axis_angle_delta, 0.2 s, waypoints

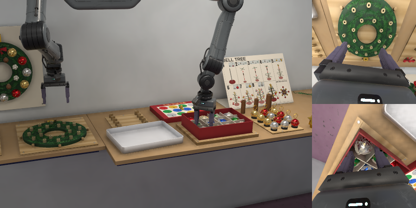R -27 -449 75, 0 0 -100, 57 82 0, 60. L 119 220 179, 0 0 -100, 0 100 0, 94. Base. Camera -1883 118 818, 93 -17 -32, -18 -98 0

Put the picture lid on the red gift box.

right position: 0.5 0.0 2.6; rotation: -0.52 0.85 -0.05 0.1
left position: 0.0 0.0 0.0
base: 0.0 0.0 0.0
